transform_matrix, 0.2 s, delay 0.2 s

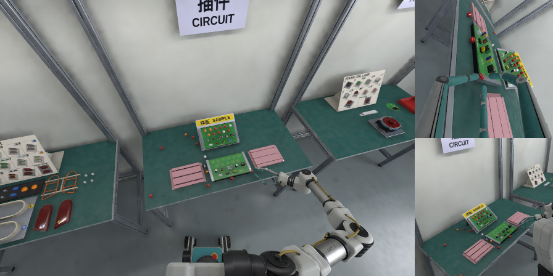R 567 -340 803, 47 81 -36, 84 -28 47, 28, tips 0 -21 199, 18 10 200, -17 10 200. Base. Camera 74 -12 1881, 58 1 -81, 0 -100 -1
matrix: -0.277 0.838 0.469 0.567 0.520 -0.280 0.807 -0.340 0.808 0.468 -0.358 0.803; gripper: 0.028; thumb: 0.000 -0.021 0.199; index: 0.018 0.010 0.200; middle: -0.017 0.010 0.200
base: 0.000 0.000 0.000

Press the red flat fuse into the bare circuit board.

matrix: -0.263 0.791 0.553 0.570 0.496 -0.381 0.780 -0.330 0.828 0.480 -0.292 0.799; index: 0.018 0.010 0.199; middle: -0.017 0.010 0.199
